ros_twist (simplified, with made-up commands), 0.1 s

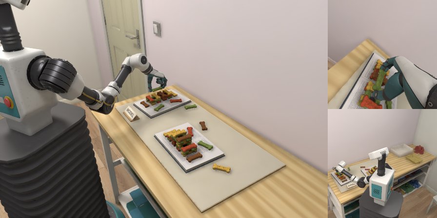R 637 -210 95, 0 -1 -100, 88 -47 1, 65, tips 15 6 124, 24 85 125, 6 86 125, -10 43 55, -22 41 51. Base. Camera -509 -897 734, 75 42 -51, 47 -88 -5

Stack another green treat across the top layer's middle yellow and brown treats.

twist: {linear: {x: 0.006, y: 0.019, z: -0.044}, angular: {x: 0.04, y: -0.02, z: 0.04}}
gripper: {position: 0.050}
thumb: {thumb_x: 0.000, thumb_y: 0.000, thumb_z: 0.000}
index: {index_x: 0.000, index_y: 0.000, index_z: 0.000}
middle: {middle_x: 0.000, middle_y: 0.000, middle_z: 0.000}
ring: {ring_x: 0.000, ring_y: 0.000, ring_z: 0.000}
little: {little_x: 0.000, little_y: 0.000, little_z: 0.000}
cmd_vel: {linear: {x: 0.000, y: 0.000}, angular: {z: 0.00}}
